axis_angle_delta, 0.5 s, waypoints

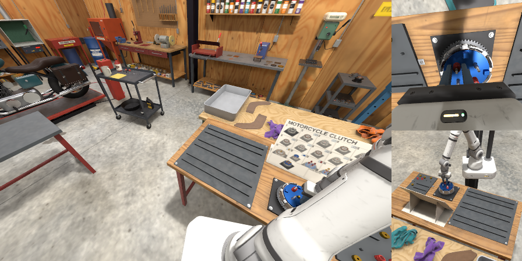R 303 -298 939, 0 0 -100, 38 92 0, 23. Base. Camera 6 164 1584, 73 12 -68, 17 -99 0

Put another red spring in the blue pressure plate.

position: 0.0 0.0 0.5; rotation: -0.30 0.92 0.26 0.2; gripper: 2.7
base: 0.0 0.0 0.0
